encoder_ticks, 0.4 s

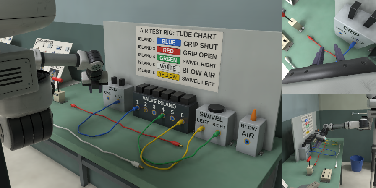R joints -85 102 96 100 118 69 -77, 746 416 123, 38 53 -76, 80 -60 -1, 32. Torso joints 601. Base. Camera 16 -583 521, 68 66 -33, 69 -72 -1
1080,3214,3141,3185,3396,2837,1172,32,601,0,0,2048

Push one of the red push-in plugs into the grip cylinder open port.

1115,3207,3165,3073,3411,2912,1076,32,601,0,0,2048
